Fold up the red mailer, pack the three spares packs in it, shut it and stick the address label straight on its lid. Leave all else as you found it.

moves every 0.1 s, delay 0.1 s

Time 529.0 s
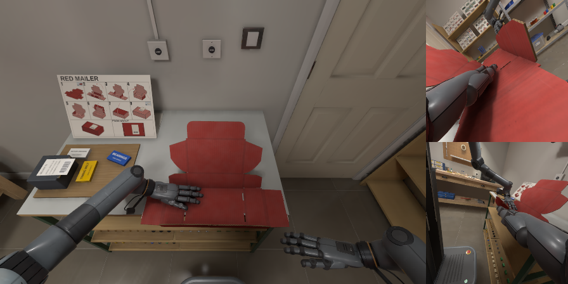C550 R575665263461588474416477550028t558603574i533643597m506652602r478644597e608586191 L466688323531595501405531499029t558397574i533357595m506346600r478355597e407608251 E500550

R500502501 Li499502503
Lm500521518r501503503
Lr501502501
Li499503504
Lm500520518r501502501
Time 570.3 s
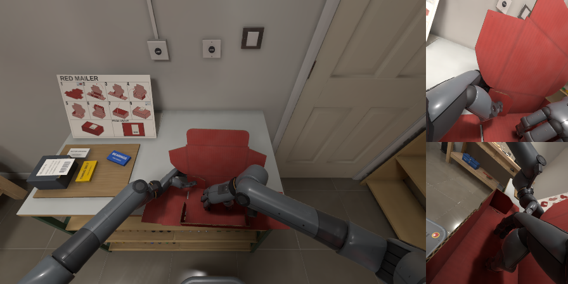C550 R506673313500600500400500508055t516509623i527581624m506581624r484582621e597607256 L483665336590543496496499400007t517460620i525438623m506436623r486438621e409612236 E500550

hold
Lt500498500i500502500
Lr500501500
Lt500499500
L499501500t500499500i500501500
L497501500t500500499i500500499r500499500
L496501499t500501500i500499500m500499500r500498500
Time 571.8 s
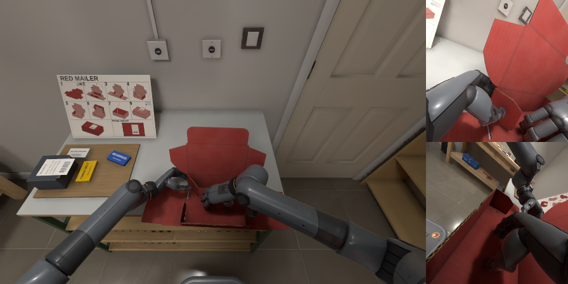C550 R506673313500600500400500508055t516510623i527581624m506582624r484582621e597607257 L479665335590543496496499400034t517477623i526427624m506428624r485429621e408612234 E500550

L492501502t500503500i500497500m500497500r500496500
L493500502t500502500i500496500m500495500r499494500
L492500501t500501500
L487501499t500502500i500497500m500496500r500496500
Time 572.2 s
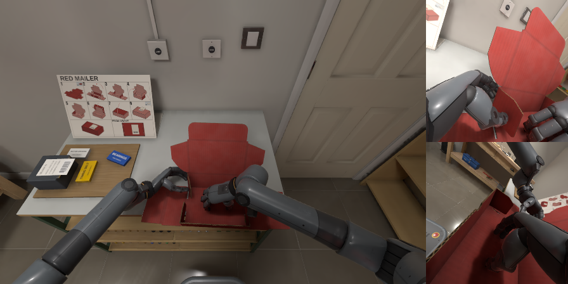C550 R506673313500600500400500508055t516510623i527581624m506582624r484582621e597607257 L475665336590543496496499400046t517485623i526422624m506422625r485422621e407611234 E500550

L482501496t500502500
L480501495t500503500i500497500m500497500r500497500
L480500493
L480500481e491493481
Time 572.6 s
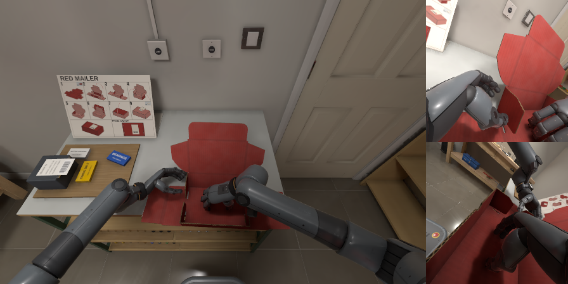C550 R506673313500600500400500508055t516509623i527581624m506582624r484582621e597607257 L468665334590543496496499400053t517487623i527419624m506419625r484419621e405610230 E500550

L482500472e490491474
L490500481
L497500494
hold
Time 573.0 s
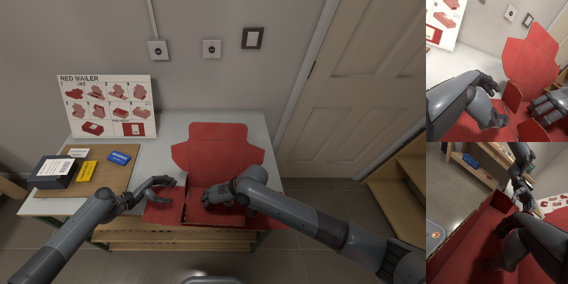C550 R507673313500600500400500508055t516510623i527581624m506582624r484582621e597607257 L462665325590543496496499400054t517488623i527418624m506418625r484418621e403608224 E500550

hold
hold
L500498499500500501500t500498500i500501500m500501500r500501500
L499485490500500508500t500496500r500502500
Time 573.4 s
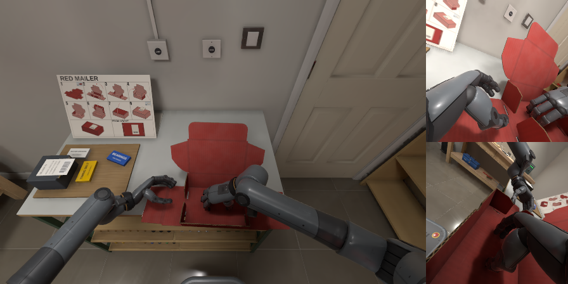C550 R506673313500600500400500508055t516509623i527581624m506581624r484582621e597607257 L462665325590543496496499400054t517488623i527418624m506418625r484418621e402607223 E500550

L499472481501501515500t500492500i500504500m500502500
L501469480503503516500t500498500i500501500m500501500
L504473485505506514500t500495500i500504500m500502500r500503500
L505484493507509510500t500501500i500501500m500501500
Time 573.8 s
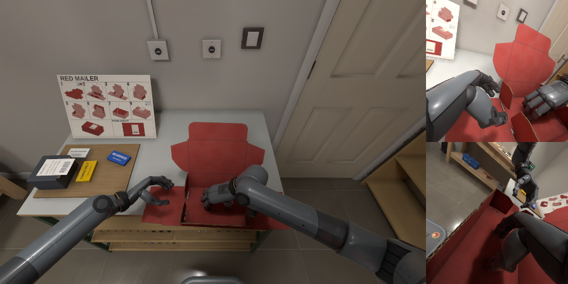C550 R507673313500600500400500508055t516509623i527581624m506581624r484582621e597607257 L461655318580560495493501400047t517483623i527420624m506419625r484420621e388592219 E500550

L505493500509512507500t500496500i500503500m500502500
L505497503510514506500t500502500i500501500m500502500
L505497503510515506500
L504497503511515506500
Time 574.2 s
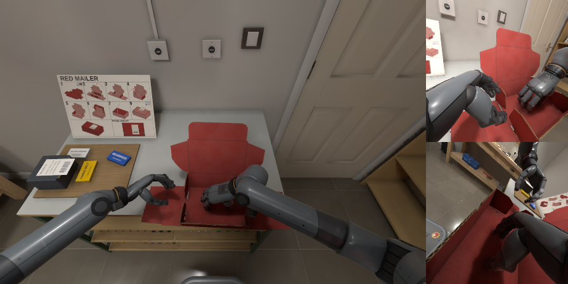C550 R506673312500600500400500508055t516510623i527581624m506581624r484582621e597607256 L463651316571570491474513404044t517482623i526423624m506422625r485422621e386590223 E500550

L504497503511514506500
L505497503510514506500
L505497503510514506500r500502500
L504496503510514506500t500496500i500502500m500501500
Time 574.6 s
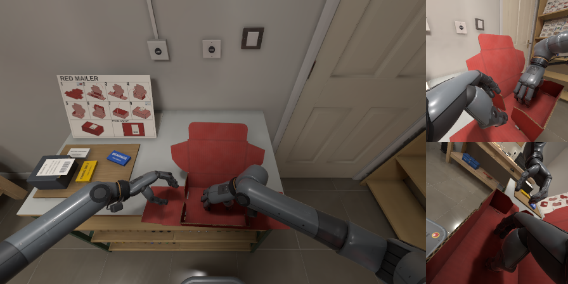C550 R506673313500600500400500508055t516510623i527581624m506582624r484582621e597607257 L465650317560579488450526417045t517484623i526423624m506422625r485422621e387591227 E500550

L504497502510514506500t500499500i500501500m500502500
L505497502511514506500t500496500i500502500
L505497502511515507500t500501500i500500501
L505497502510515507500i500500501
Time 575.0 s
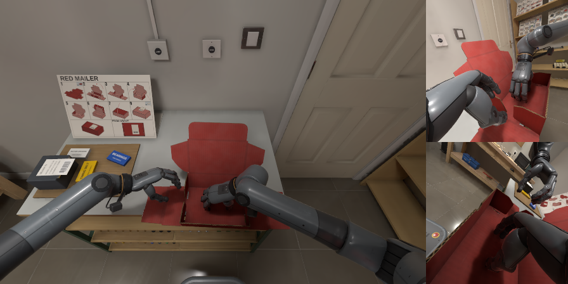C550 R506673313500600500400500508055t516510623i527581624m506582624r484582621e597607257 L466649318551585490433532433041t517481623i526424625m506424625r485424621e387592232 E500550

L505497502510514506500i500499500
L505497502510514506500i500500499
L504497502510514506500t500498500i500502499m500502500r500502500
L504497502510514506500t500497500i500504500m500501500
